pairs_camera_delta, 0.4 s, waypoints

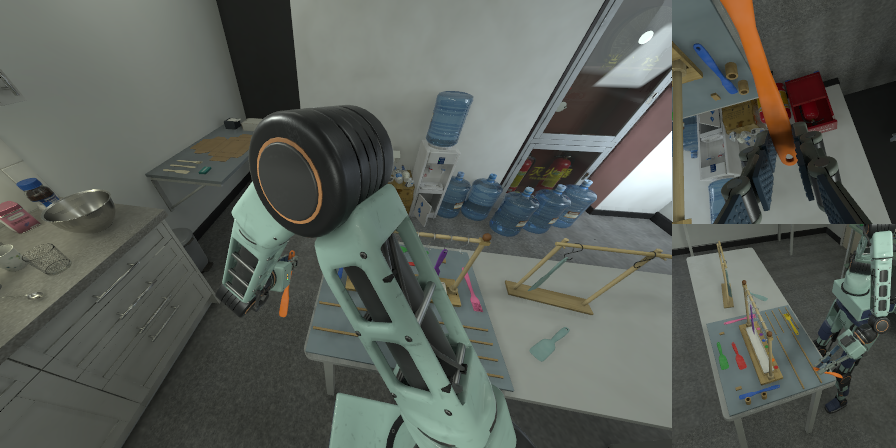R -147 115 711, 13 -7 99, -99 -12 12, 19. Base. Camera 1598, 0 -74 -67

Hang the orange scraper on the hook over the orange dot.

position x=+0 y=+0 z=+0 rotation rx=+0.0 ry=+0.7 rz=+0.0 grip=-7 | base forward=+3 left=-9 turn_left=+0.0
